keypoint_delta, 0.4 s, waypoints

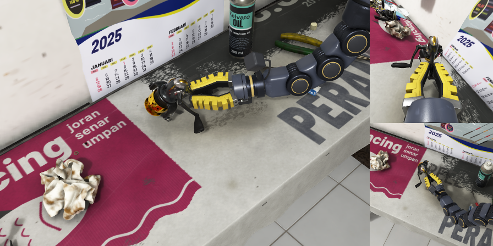R -5 495 548, -99 12 -3, -6 -32 95, 3. Camera 564, -4 72 69, 100 6 0

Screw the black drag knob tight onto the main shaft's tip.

R501502483500503533505513526
